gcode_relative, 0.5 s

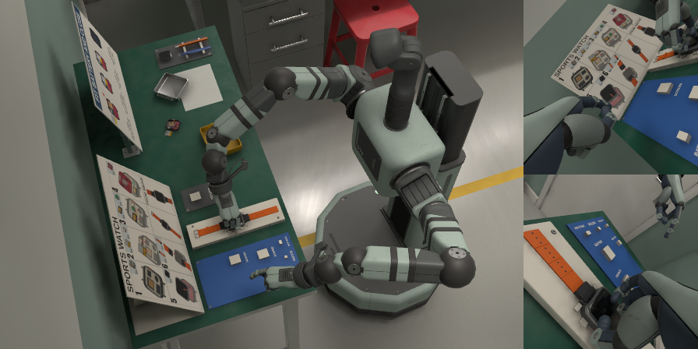R 553 6 28, 2 0 -100, 8 100 0, 11, tips 14 23 89, 15 57 89, 5 37 62, -9 34 55. L 537 258 101, 28 -12 -95, -86 41 -30, 0, tips 28 -65 79, 24 -92 102, 5 -34 53, -9 -32 49. Base. Camera 701 841 1647, -15 -50 -85, -92 38 -6

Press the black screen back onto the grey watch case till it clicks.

T1 G91 G1 X0.9 Y0.3 Z8.4 A0.0 B0.0 C0.0 S13.1
T1 M100 (thumb) 0.9 -0.4 2.0
T1 M100 (index) -0.1 0.4 1.7
T2 G91 G1 X0.9 Y0.2 Z-0.6
